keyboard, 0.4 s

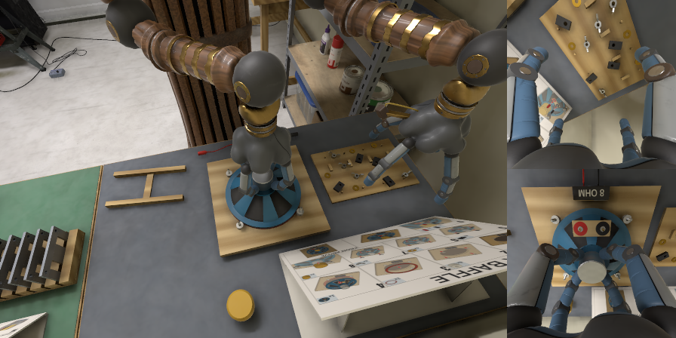R 0 520 324, 0 100 0, 84 0 -54, 49, tips 0 -33 178, 33 0 179, 0 36 179, -35 0 179. L 358 518 355, 0 100 1, -44 -1 90, 195, tips 0 110 179, 110 0 179, 0 -110 179, -110 0 179. Base. Camera 621, -3 83 56, 100 4 0

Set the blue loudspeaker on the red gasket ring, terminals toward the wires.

R> z20 thumb 0 -11 1 index 13 0 0 middle 0 11 0 ring -11 0 0
